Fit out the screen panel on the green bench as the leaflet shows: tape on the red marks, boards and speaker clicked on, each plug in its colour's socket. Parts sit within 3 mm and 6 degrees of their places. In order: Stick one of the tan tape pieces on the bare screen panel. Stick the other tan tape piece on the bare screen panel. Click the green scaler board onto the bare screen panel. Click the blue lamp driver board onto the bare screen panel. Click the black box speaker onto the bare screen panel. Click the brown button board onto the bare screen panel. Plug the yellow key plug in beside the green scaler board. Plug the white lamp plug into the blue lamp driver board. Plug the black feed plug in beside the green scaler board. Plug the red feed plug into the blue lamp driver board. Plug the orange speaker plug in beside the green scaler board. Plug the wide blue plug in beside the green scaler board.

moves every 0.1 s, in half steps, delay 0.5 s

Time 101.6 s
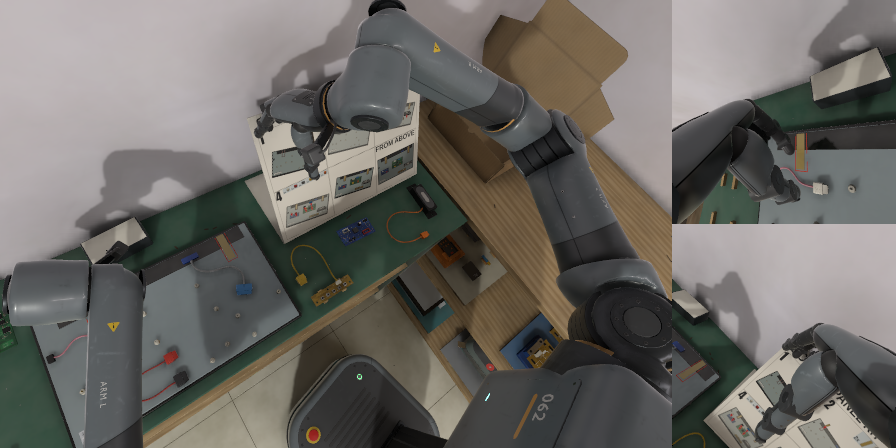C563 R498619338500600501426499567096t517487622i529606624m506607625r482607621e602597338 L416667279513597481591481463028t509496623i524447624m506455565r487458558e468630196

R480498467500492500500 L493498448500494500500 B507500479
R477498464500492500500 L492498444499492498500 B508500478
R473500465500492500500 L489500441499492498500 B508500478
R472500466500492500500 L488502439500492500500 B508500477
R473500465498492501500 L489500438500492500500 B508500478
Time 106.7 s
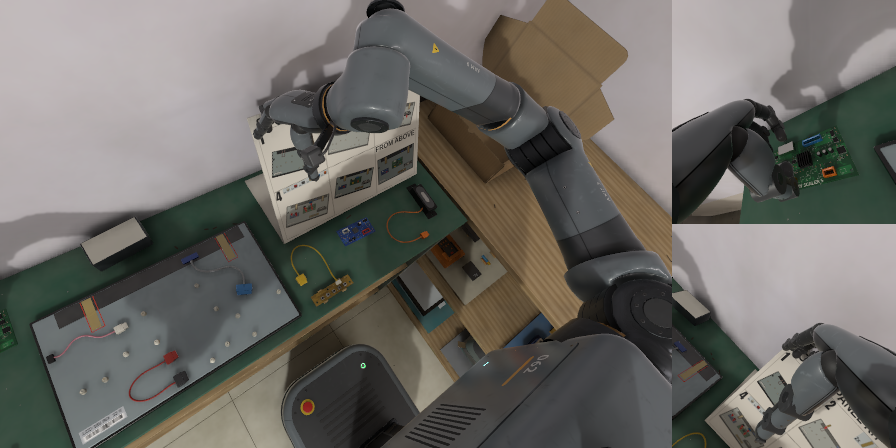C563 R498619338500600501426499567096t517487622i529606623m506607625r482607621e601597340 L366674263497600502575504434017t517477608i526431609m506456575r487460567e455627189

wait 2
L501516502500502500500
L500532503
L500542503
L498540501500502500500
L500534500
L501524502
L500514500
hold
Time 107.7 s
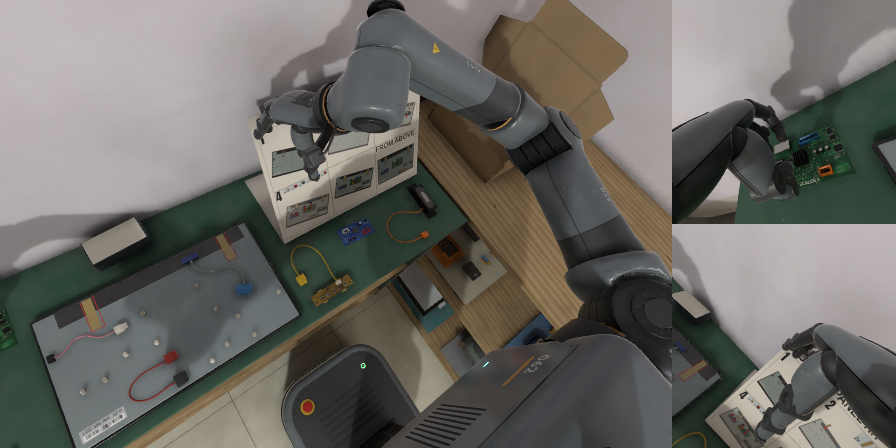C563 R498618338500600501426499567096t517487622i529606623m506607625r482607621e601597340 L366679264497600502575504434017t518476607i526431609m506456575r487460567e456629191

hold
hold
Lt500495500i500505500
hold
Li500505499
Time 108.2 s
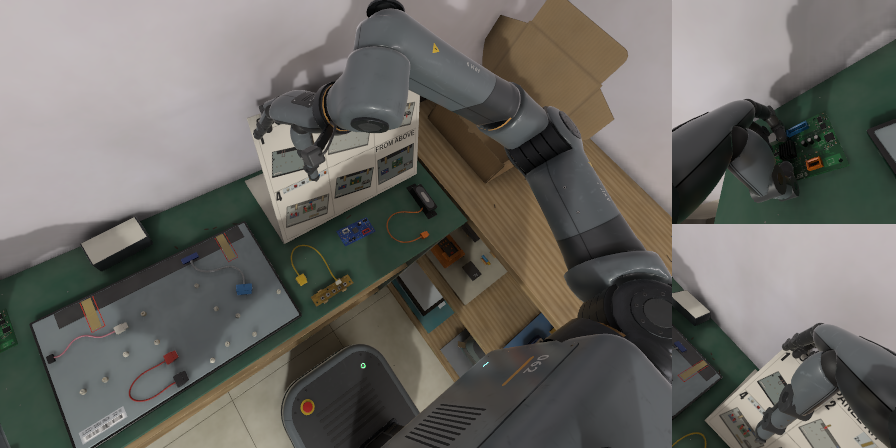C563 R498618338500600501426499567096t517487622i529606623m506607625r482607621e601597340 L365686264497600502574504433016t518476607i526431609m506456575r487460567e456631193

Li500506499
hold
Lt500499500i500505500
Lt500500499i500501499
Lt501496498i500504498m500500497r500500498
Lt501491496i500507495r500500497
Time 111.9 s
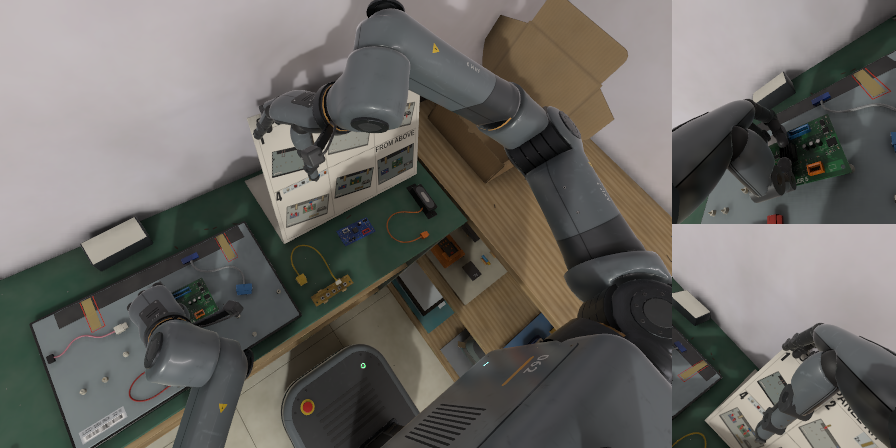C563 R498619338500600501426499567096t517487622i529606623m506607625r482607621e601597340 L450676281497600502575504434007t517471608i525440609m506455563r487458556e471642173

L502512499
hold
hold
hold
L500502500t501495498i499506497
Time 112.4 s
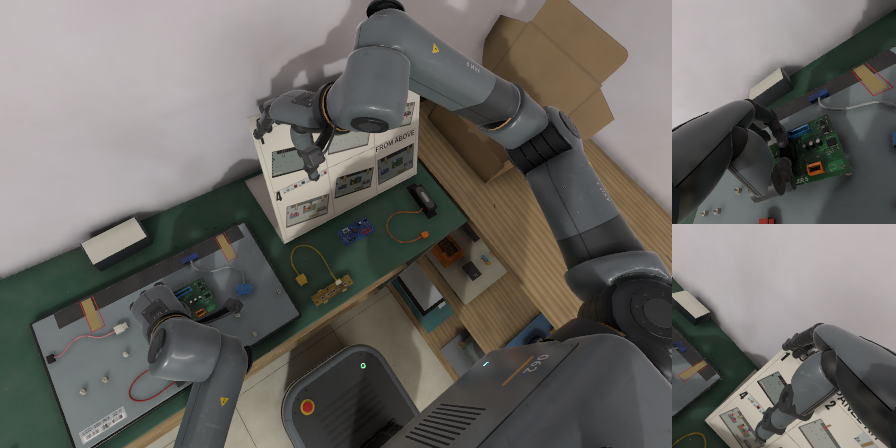C563 R498619338500600501426499567096t517487622i529606623m506607625r482607621e601597340 L450680282498600501576503435007t517471608i525440609m506455563r487458556e472644174

Lt500500499i500501500
Lt500501500i500499500
Lt500502500i500498500
Lt500503500i500497500
Lt500503500i500497500
Lt501506500i501492500m500501504r500501504
Lt500503500i500494500m500502507r500501505
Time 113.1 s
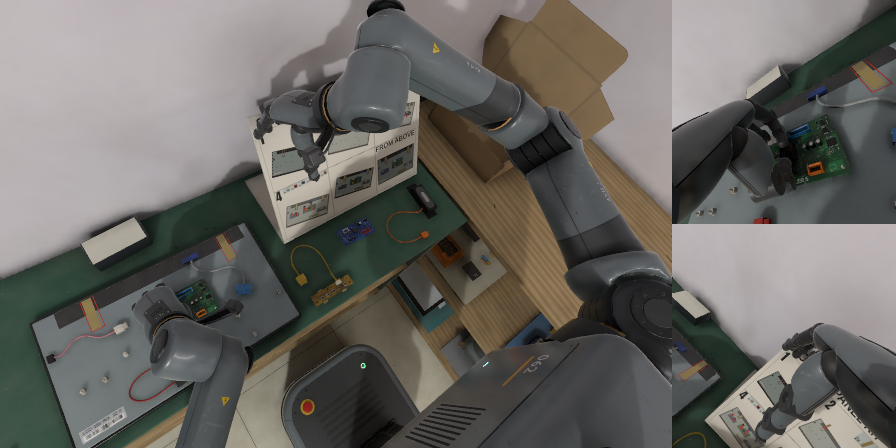C563 R498618338500600501426499567096t517487622i529606623m506607625r482607621e601597340 L450681282498600502576503435008t517471607i525439609m506455563r487458556e472644174

Lm500502508r500500506
Lm500500506r500501506
Lm500499505r500501505
hold
L500494500r500500502
L502486499m500500501
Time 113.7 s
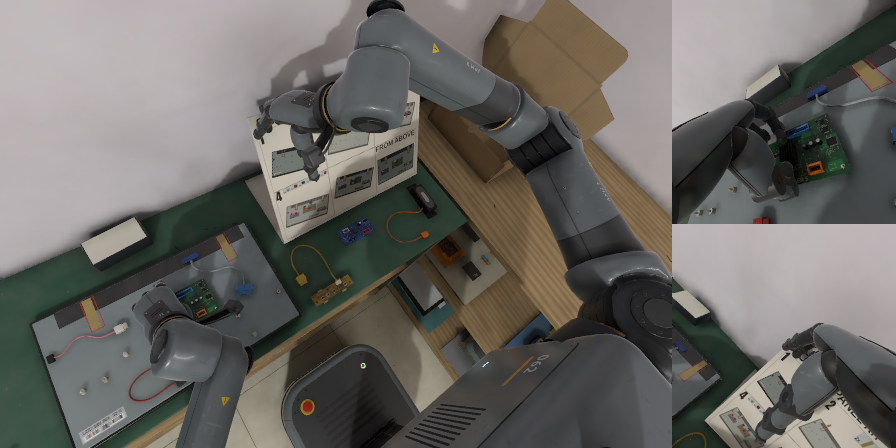C563 R498619338500600501426499567096t517487622i529606624m506607625r482607621e601597340 L450681282498600502576503435017t517477607i526431609m506457568r487459560e472644174

L502482499
L507486499
L507492499
hold
hold
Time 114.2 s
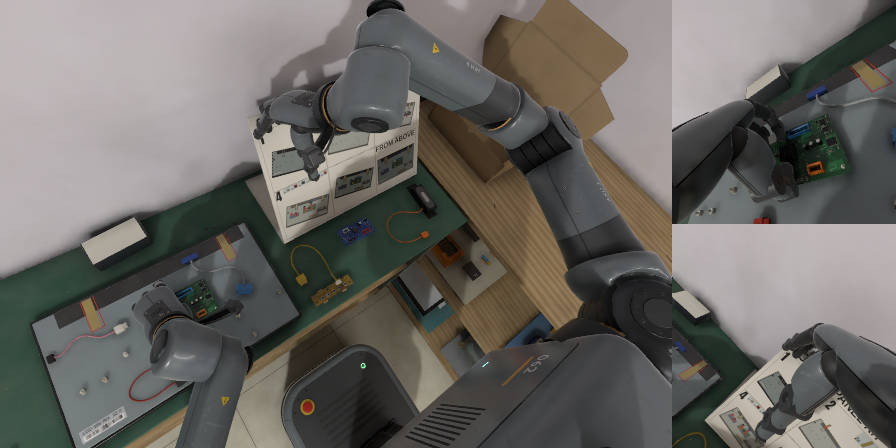C563 R498619338500600501426499567096t517487622i529606623m506607625r482607621e601597340 L450680282498600502576503435017t517477607i526431609m506456574r487460566e472644174

Lt501497500i500503499
Lt500495500i499506499
hold
Lt500497500i500505500
Lt500498500i499504500
Li499504500
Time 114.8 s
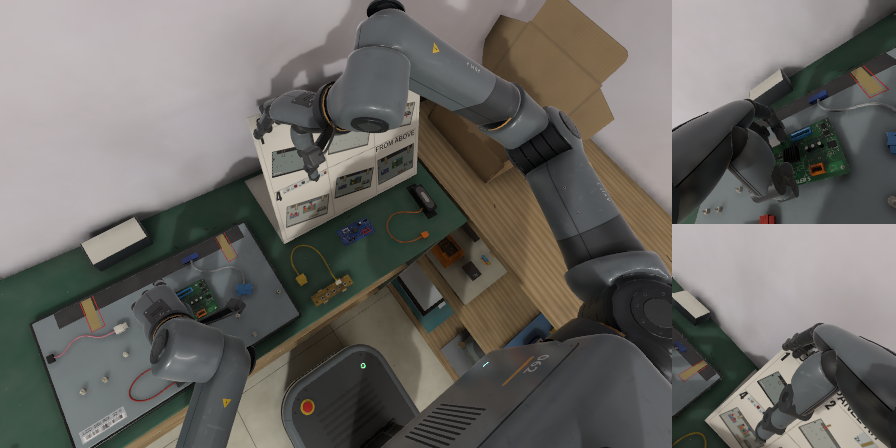C563 R498619338500600501426499567096t517487622i529606623m506607625r482607621e601597340 L451678282498600502576503435016t517476607i526431609m506456575r487460567e472643174

Lt500498500i499505500
Lt500497500i500505500
Lt500496500i500505500
Lt500496500i499505500
Lt500496500i500505500
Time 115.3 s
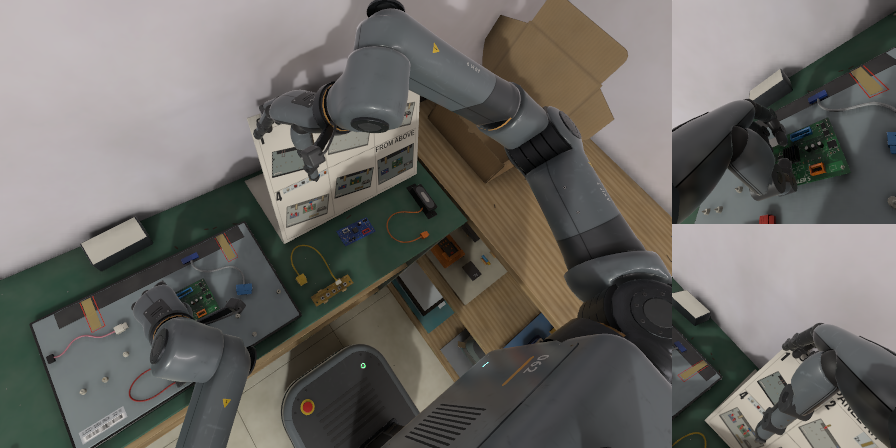C563 R498619338500600501426499567096t517487622i529606624m506607625r482607621e601597340 L451678282498600502576503435007t517471608i525439609m506456575r487460567e472643175

Lt500496500i500504500
Lt500496500i500503500
Lt500496500
Lt500496500
Lt500495500
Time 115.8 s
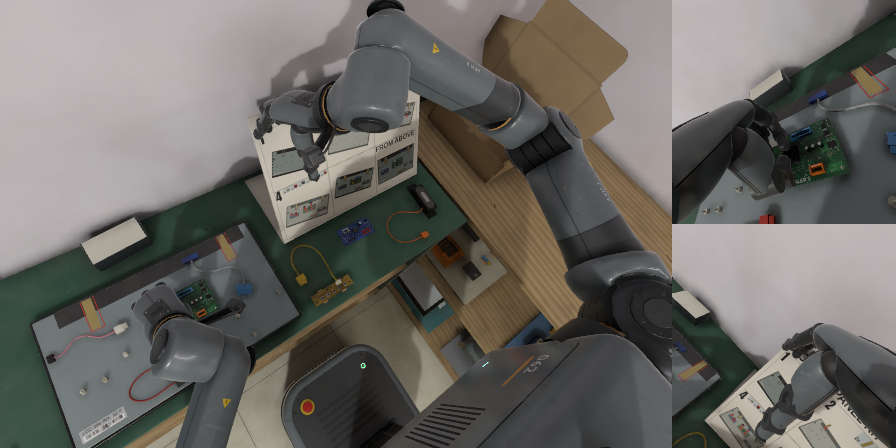C563 R498619338500600501426499567096t517487622i529606624m506607625r482607621e601597340 L451678282498600502576503435000t517466608i524447609m506456575r487460567e472643175

Lt500500499
Lt501498498i500503498m500500499r500500499
Lm500500497r500500497
Lt501496498i500503498
L501500502t500498499i500502499m500500497r500500497
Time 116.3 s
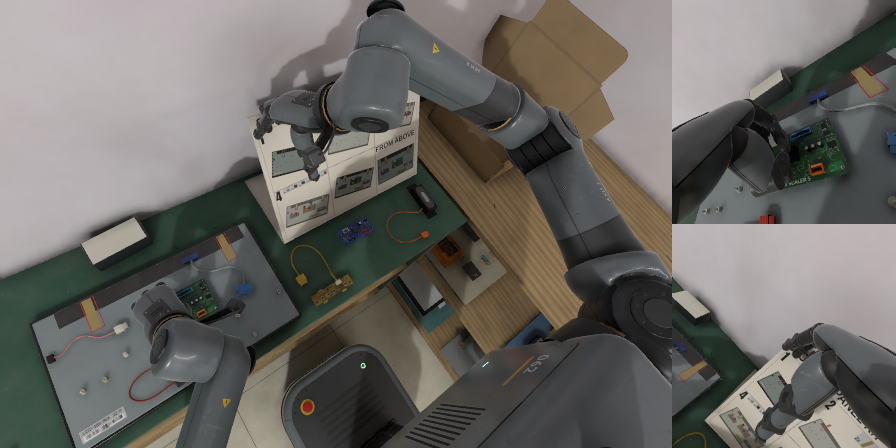C563 R498619338500600501426499567096t517487622i529606623m506607625r482607621e601597340 L451678282498600502576503435000t517461608i524449609m506456575r487460567e472643175

L501504502m500500497r500500497
L500508500r500499498
L500510500
L502508499m500500499
L502508499
L500512500t501496499i500504498m500500499r500500499
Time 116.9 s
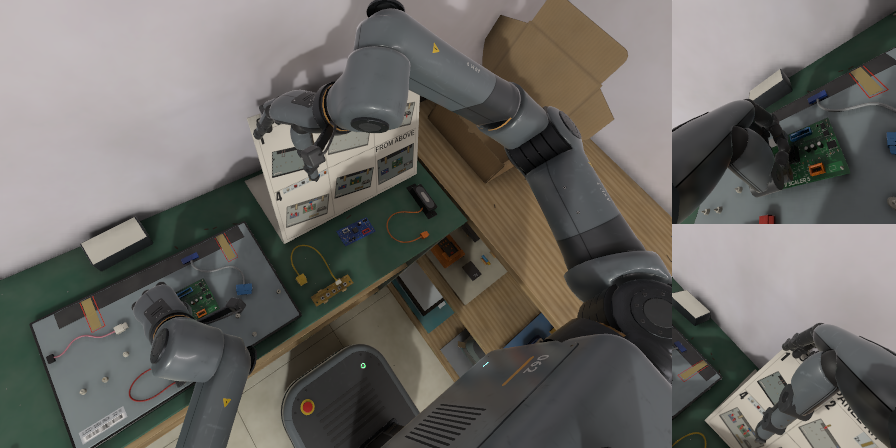C563 R498619338500600501426499567096t517487622i529606624m506607625r482607621e601597340 L451678282498600502576503435000t517461607i524450608m506456571r487460563e472644175

L500514500m500500497r500500497
L500518500498500501500
L500522500m500500497
L499526498m500499498r500499498
L500528497m500499498r500499498
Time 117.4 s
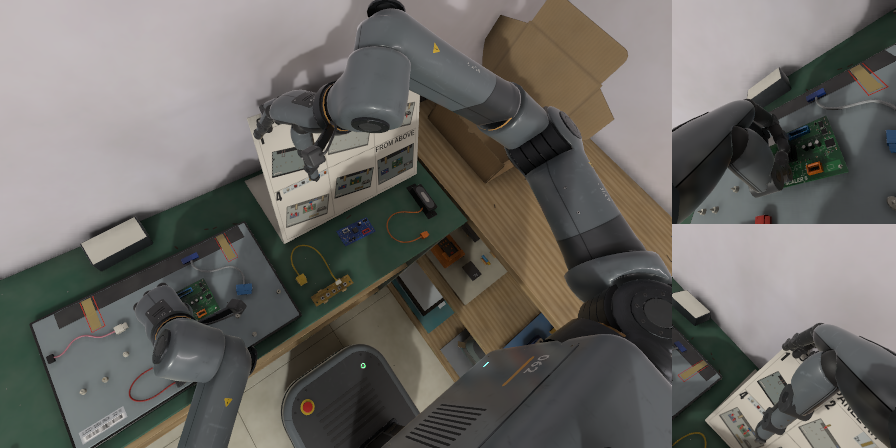C563 R498618337499600501426499567096t517487622i529606623m506607625r482607621e601597340 L451680282498600502576503435000t517461606i524450608m506456569r487459562e472644175

L502532499
L500534500
L498502501499500498500
hold
Lm500500499r500499499
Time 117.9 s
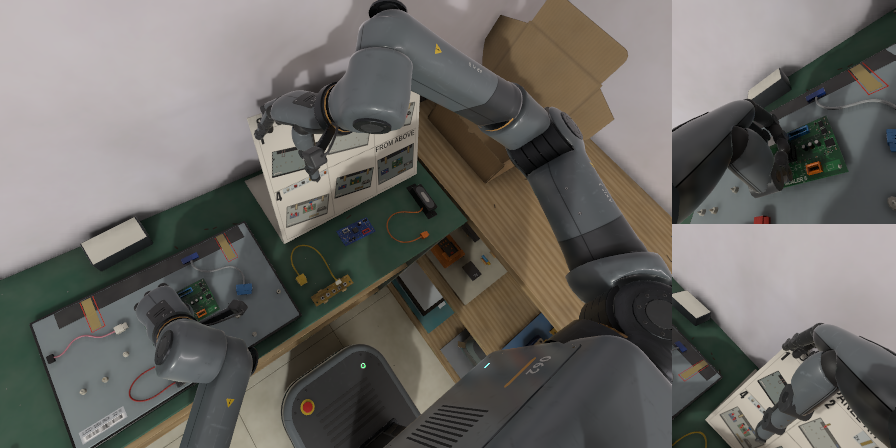C563 R498618337499600501426499567096t517487622i529606624m506607625r482607621e601597340 L451680282496600503576505435000t517461606i524450608m506455565r487458558e473644174

hold
hold
hold
L502492499499500498500
L502474499
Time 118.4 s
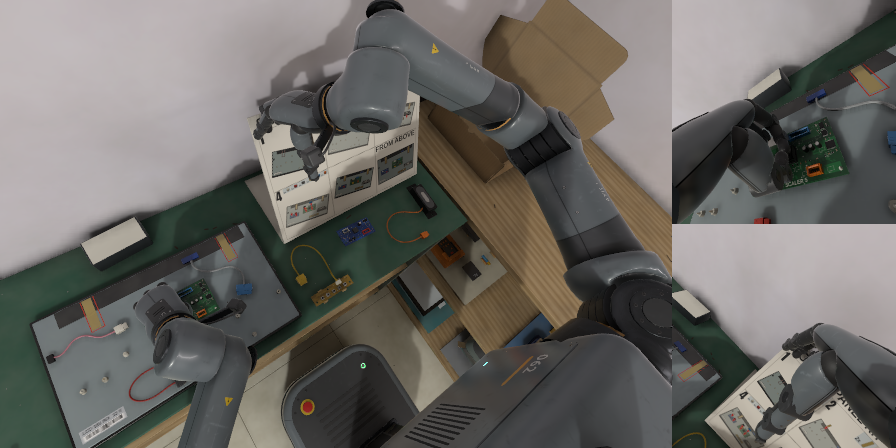C563 R498619338500600501426499567096t517487622i529606623m506607625r482607621e601597340 L451680283497600502576504435000t517461607i524450608m506455564r486458557e473645175

L500456500
L502446499
L500438500t501496498
L500438500
L500460500
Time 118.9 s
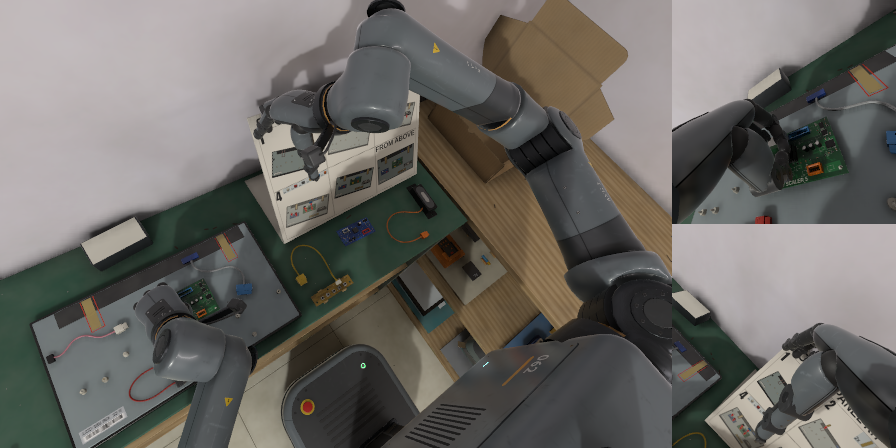C563 R498619338500600501426499567096t517487622i529606623m506607625r482607621e601597340 L451678282497600502576503435000t517460607i524451608m506455563r486457556e472644175

hold
Lt501499499i500501499m500500501r500501501
Lm500500503r500501503
Lm500501504
Lr500501503
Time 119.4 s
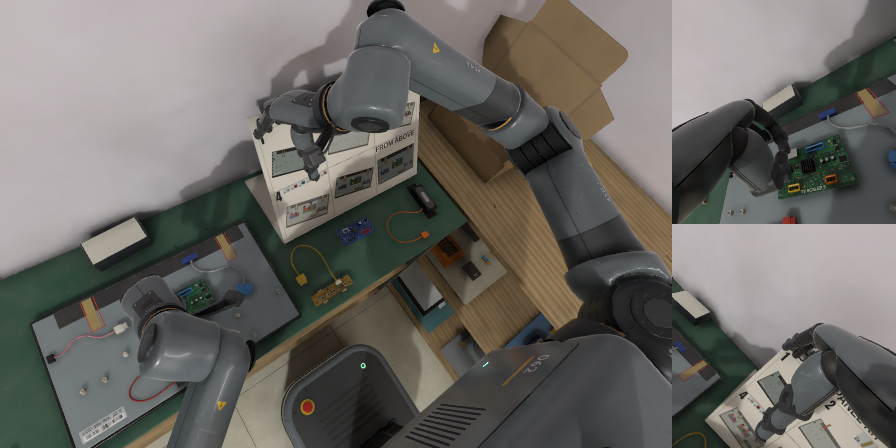C563 R498618338500600501426499567096t517487622i529606623m506607625r482607621e601597340 L452663282497600502576503435000t517460607i524451608m506455563r486457556e469642177

L499500498m500501502r500501502
Lm500500502r500501502
L499500498
hold
hold
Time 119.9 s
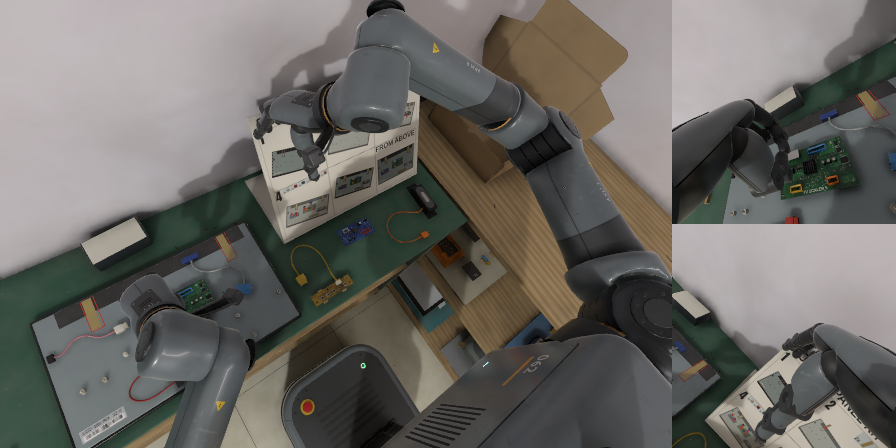C563 R498618338500600501426499567096t517487622i529606624m506607625r482607621e601597340 L451663282497600502576503435000t517461607i524450608m506456567r487458559e469642177

Li500501499
L508500504500504500500t501500500i500499500r500500501
L523502512500510500500t500504500i500494500m500500503r500500503
L541504523500520500500t500509501i501488501m500500505r500501505
L555508534500528500500t500510501i501487501m500500506r500501505
L565508539500532500500e489500525
L571508540500534500500t500503500i500497500
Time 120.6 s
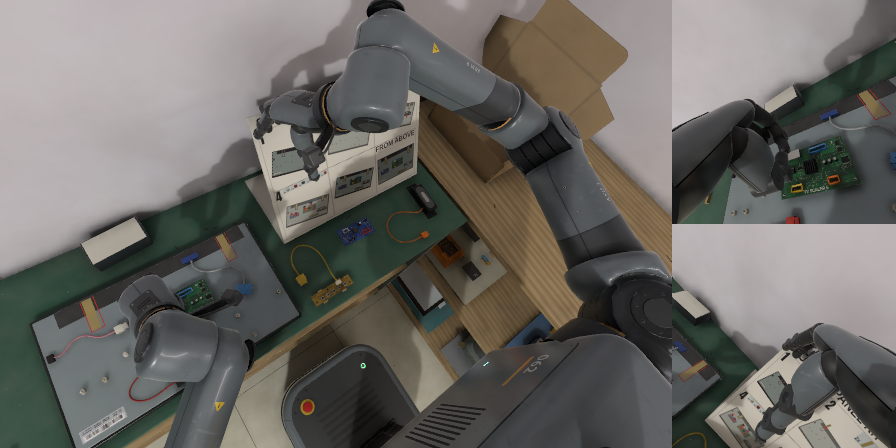C563 R498618338500600501426499567096t517487622i529606623m506607625r482607621e601597340 L452663282497600502575503434000t517461607i524450608m506456569r487459561e469642177

L572508541502536499500
L573508543502538499500
L573508543502538499500
L572510541500536497500
L572510541500536497500
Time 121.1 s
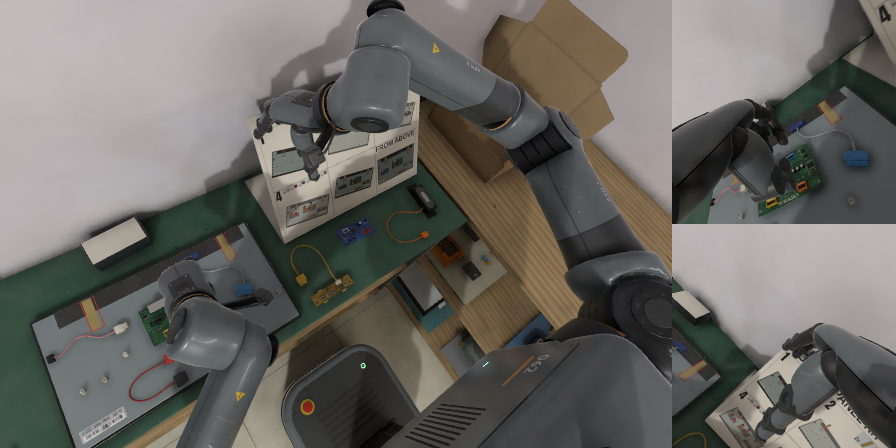C563 R498618338500600501426499567096t517487622i529606623m506607625r482607621e601597340 L467665291497600502556503417009t517471608i526436609m506456575r487460567e466642183

L573508543502536499500
L572508541502536499500
L572508541502536499500
L572510541502536499500
L572510541502536499500
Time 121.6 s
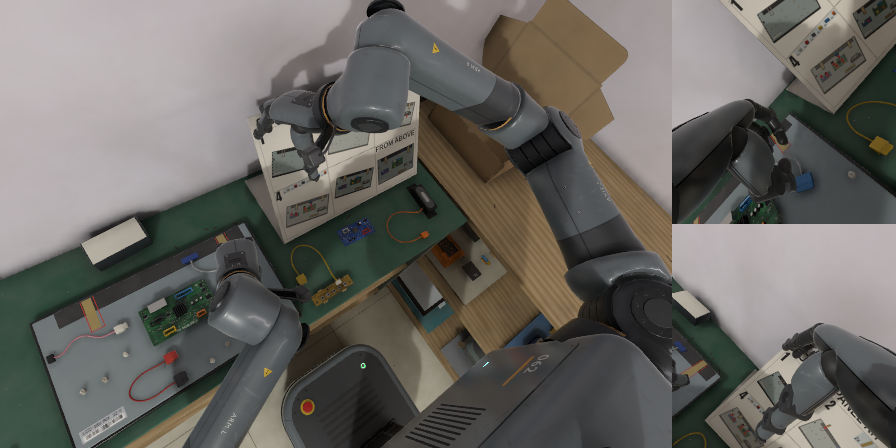C563 R498619338500600501426499567096t517487622i529606623m506607625r482607621e601597340 L487668303499600502524502403009t517471607i525436609m506456575r487460567e465645195

L572508541502536499500
L572508541502536499500
L573510543502536499500
L572508541502536499500
L571508540502536499500
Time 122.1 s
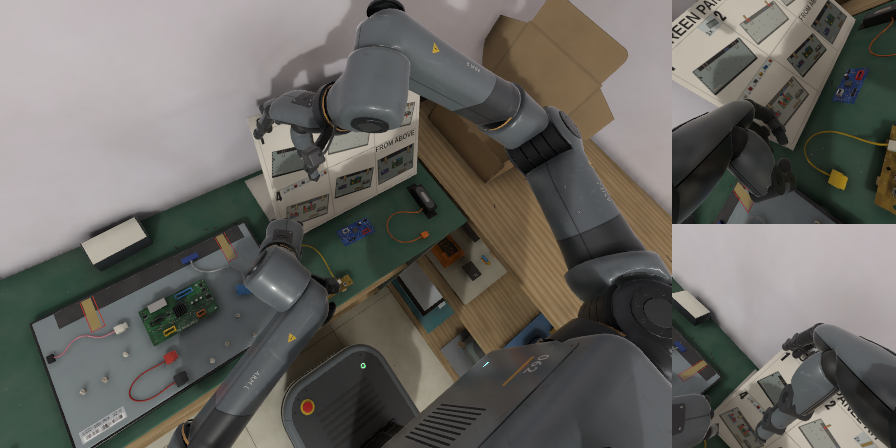C563 R498618338500600501426499567096t517487622i529606624m506607625r482607621e601597340 L506671315500600503490503401009t517471607i525436609m506456575r487460567e466647211

L572508541502536499500
L568508540502534499500
L564508538500532500500
L550506531500524500500
L535504520500516497500
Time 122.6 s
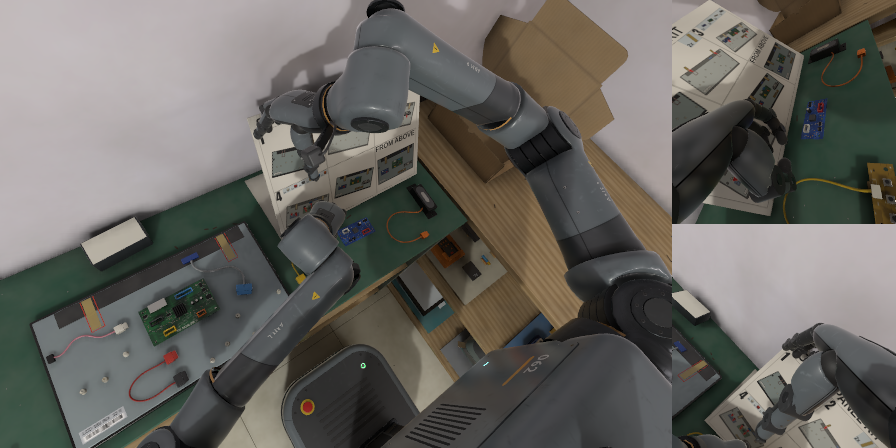C563 R498619338500600501426499567096t517487622i529606624m506607625r482607621e601597340 L526673327502600503456503410009t517471607i525436609m506456575r487460567e470646228

L519502510500510497500
L508500504
hold
hold
L497500500501490502500
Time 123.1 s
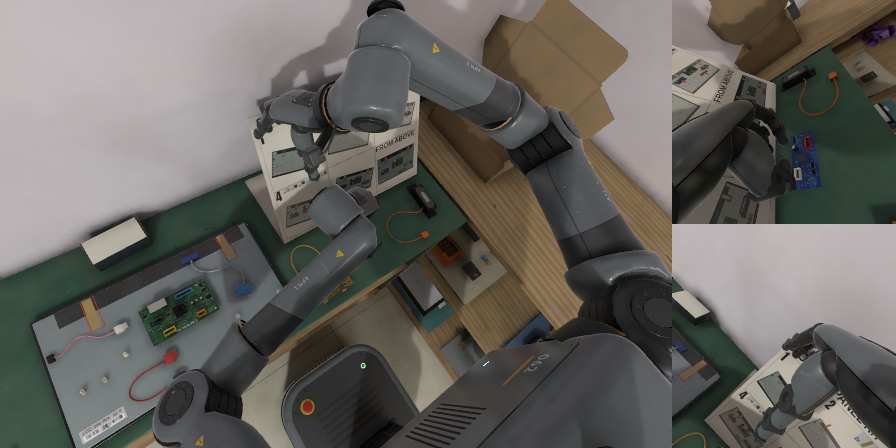C563 R498619338500600501426499567096t517487622i529606624m506607625r482607621e601597340 L541675336503600501435503424009t517471607i525436609m506456575r487460567e476643243

L499500498501478502500
L500500497500470500500
L500500497500466500500
L500500497500464500500
L502500499500464500500
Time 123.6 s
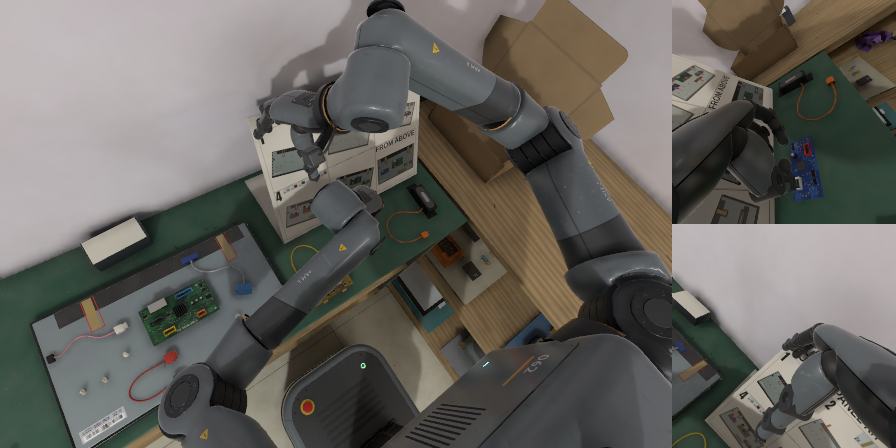C563 R498619338500600501426499567096t517487622i529606623m506607625r482607621e601597340 L542675337503600502436503424009t517471607i525436609m506456575r487460567e477643244

L500500500500462500500
L499500498501462502500
L500500497501462502500
L500500497500464500500
L500502500500464500500
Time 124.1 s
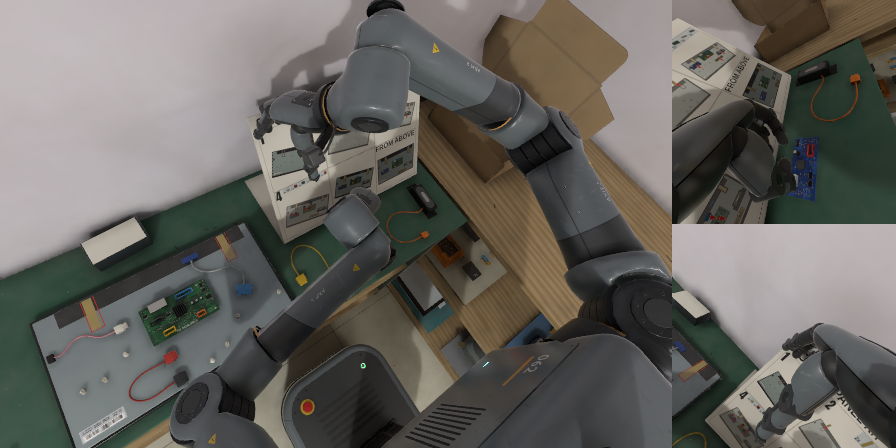C563 R498619338500600501426499567096t517487622i529606624m506607625r482607621e601597340 L542676336502600503463503407009t517471607i525436609m506456575r487460567e481648241

L500502500500464500500
L499500498498462501500e526508509
L500500497498462501500e513496518
L502500499501464502500e505488522
L500502500501464502500
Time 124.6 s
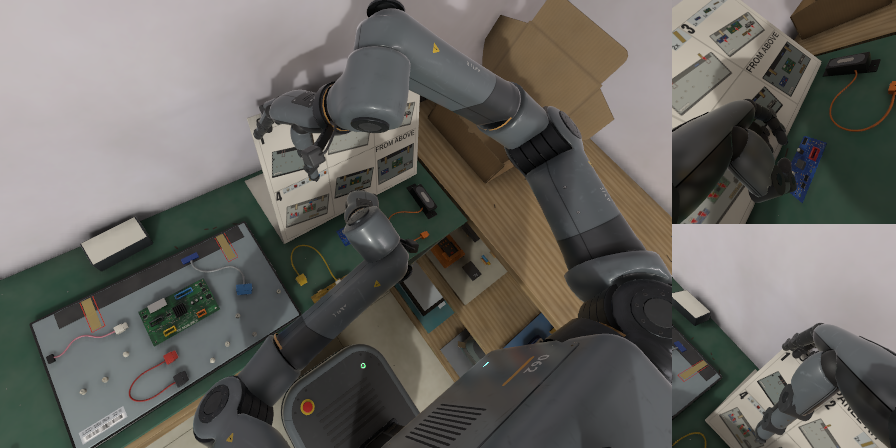C563 R498618338500600501426499567096t517487622i529606624m506607625r482607621e601597340 L542676336501600504498504400009t517471607i525436609m506456575r487460567e488654240

L500500500498464501500
L500500497498464501500
L500500497500462500500
L502502499500464500500
L500500500498464501500e531498518
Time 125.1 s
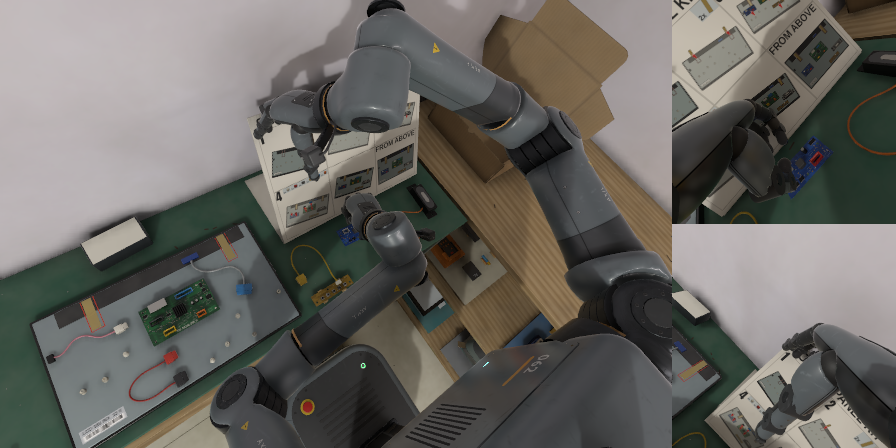C563 R498618338500600501426499567096t517487622i529606624m506607625r482607621e601597340 L541676336499600505533505406009t517471607i525436609m506456575r487460567e493654244

L499500498498466501500
R500500500 L500500500501472502500
L502500499501480502500
hold
hold
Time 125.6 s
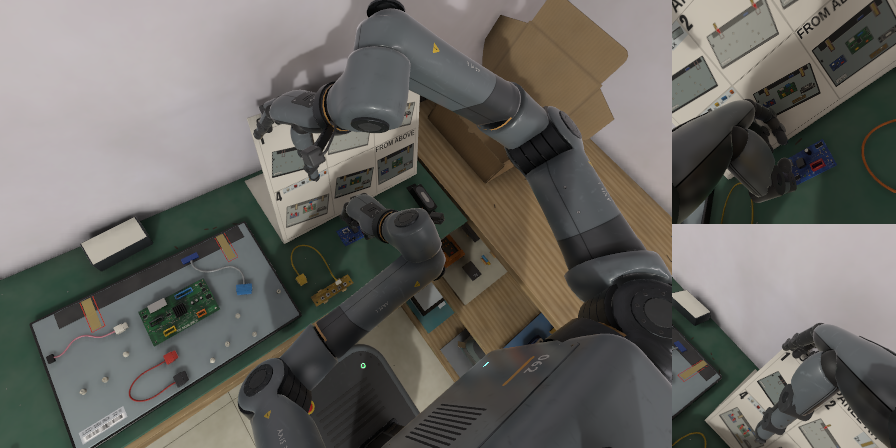C563 R498619338500600501426499567096t517487622i529606623m506607625r482607621e601597340 L541676335497600503563504423009t517471607i525436609m506456575r487460567e503655247

hold
L500516500499500498500
L500534500
L500544500
L500546497
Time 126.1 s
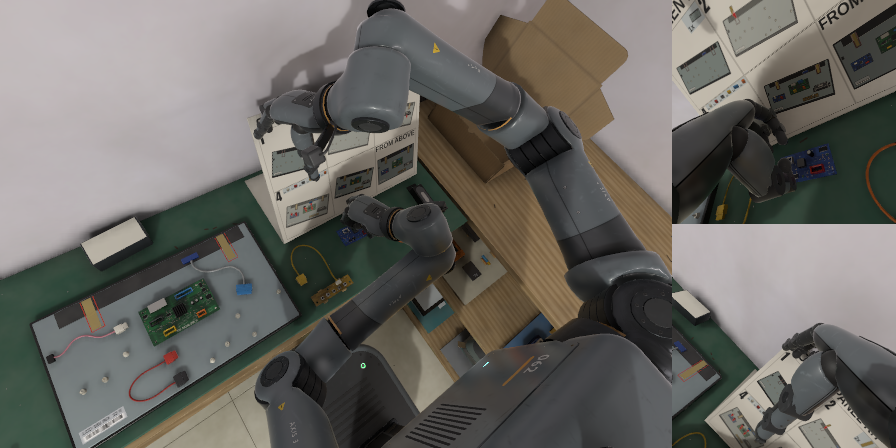C563 R498619338500600501426499567096t517487622i529606624m506607625r482607621e601597340 L541676335496600504574505433009t517471607i525436609m506456575r487460567e507655249

L500538497
L500528500
L500514500
hold
hold
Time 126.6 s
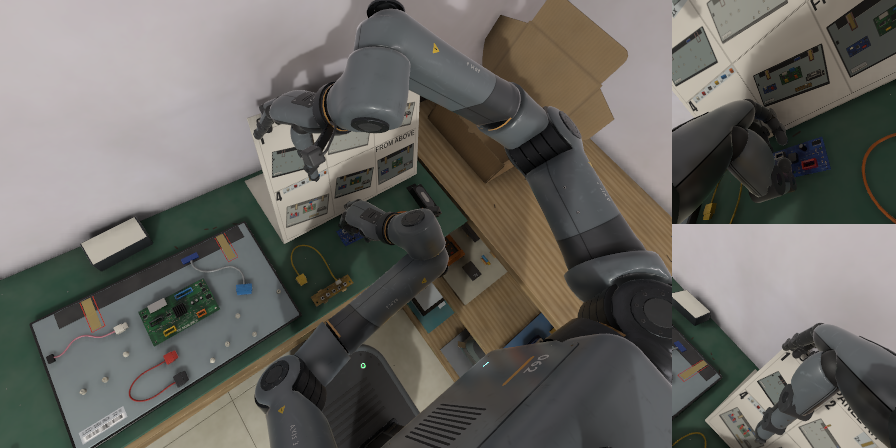C563 R498619338500600501426499567096t517487622i529606624m506607625r482607621e601597340 L541685335497600503574504433009t517471607i525436609m506456575r487460567e507656247

Lt501501501
Lt501499501i500503500
Lt500496501i499505500
hold
Li500500499
hold
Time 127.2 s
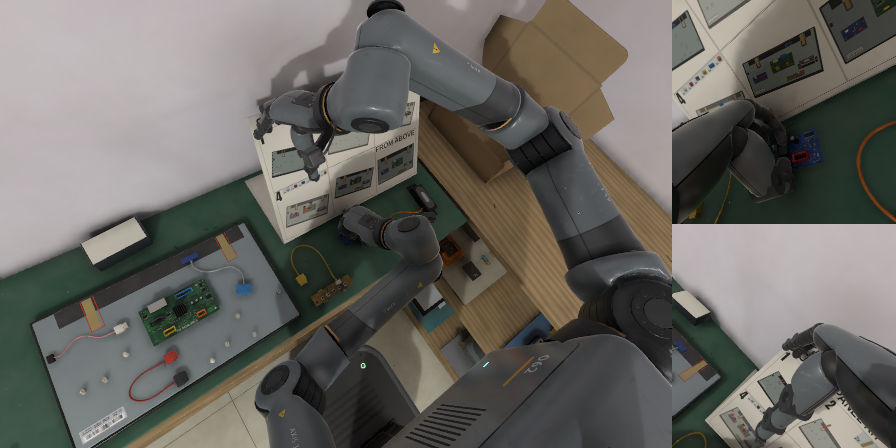C563 R498619338500600501426499567096t517487622i529606624m506607625r482607621e601597340 L541688335497600503574505433008t517470607i525437609m506456575r487460567e507657246

Lt500498500
Lt500498500
Lt500498500
Lt500497501
hold
hold
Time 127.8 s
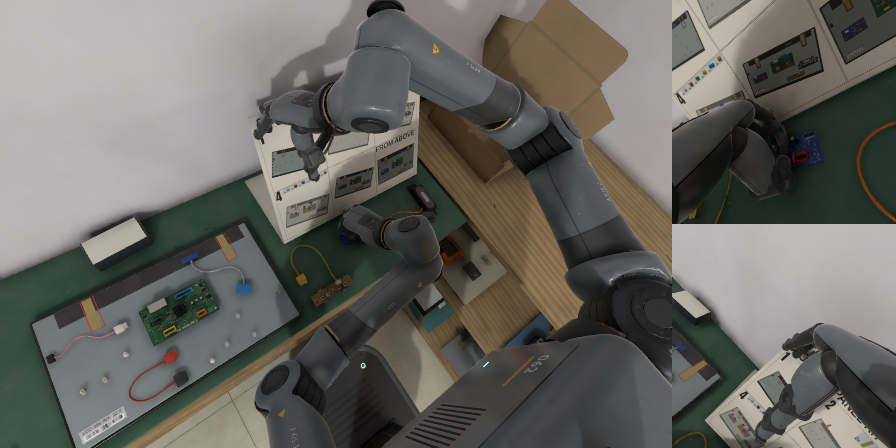C563 R498619337500600501426499567096t517487622i529606624m506607625r482607621e601597340 L542688335497600503574505433003t517466607i525438609m506456575r487460567e507657246

Lt500501500
Li500502499m500500499r500500499
Lt501498499i500505498m500500497r500500497
L499500498t501496498i499506497
L499486498m500500497r500500497
L496466498t501495498m500500497r500500497
L485452492m500500497r500500497e481494503
L468452480m500500497r500500497
L442470463500500500500i500505498m500500497r500500497
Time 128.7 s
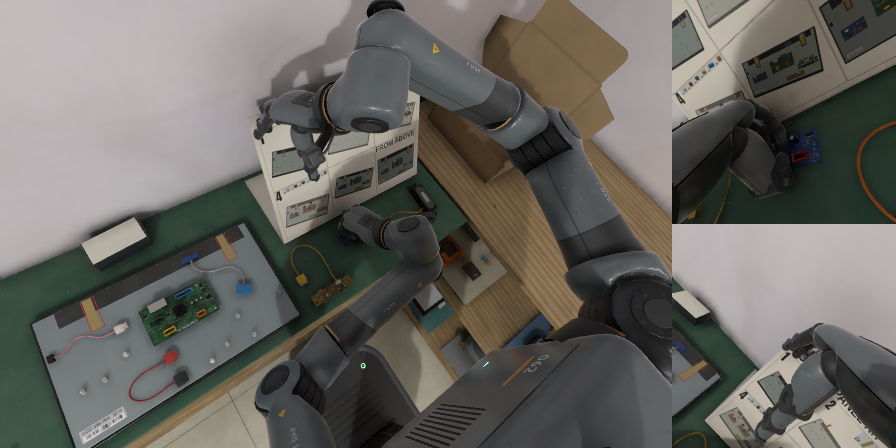C563 R498619338500600501426499567096t517487622i529606624m506607625r482607621e601597340 L541688335497600503574505433000t517464606i525439608m506456573r487460565e507657246

L422490448m500500497
L412500443500498500500m500500497r500499497e437514432
L412502443e438508430
L411502442i500506498m500500497e441504424
L411502442498498501500m500499498r500499499e445500420
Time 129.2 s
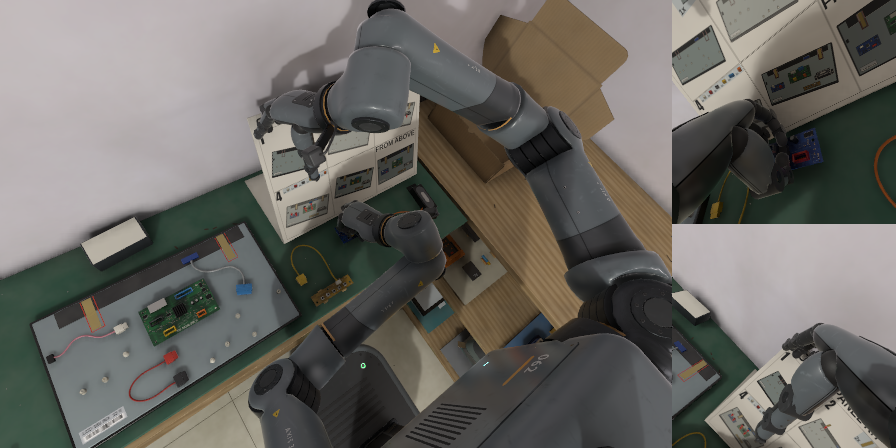C563 R498619338499600501426499567096t517487622i529606623m506607625r482607621e601597340 L536678332497600504574505433000t517464606i525439608m506456569r487460561e501657243

L412502443e451494418
L411502442e454488415
L414502442500498500500e459482414
L414502442e463478413
L412500443e466472411
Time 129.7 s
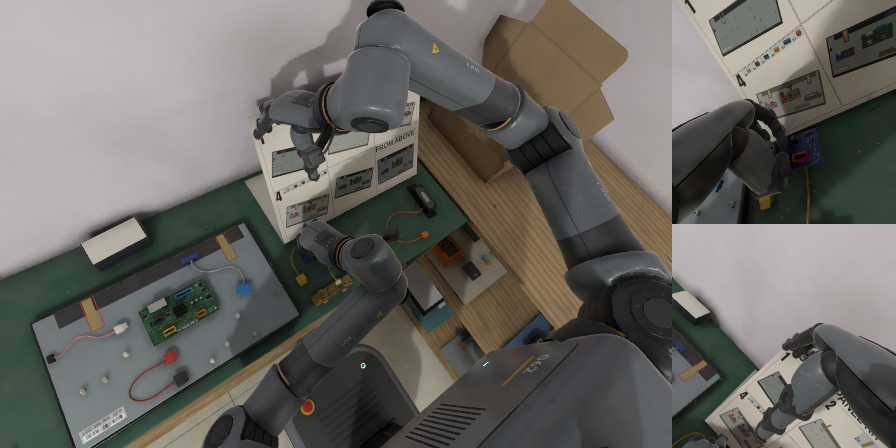C563 R498619338499600501426499567096t517487622i529606624m506607625r482607621e601597340 L513678316497600504575505434000t517464607i525440609m506456565r487459557e485659222

L412500443498498501500e472466414
L411502442e476458413
L414502442e481454413
L414500442501498502500e486448415
L411502442
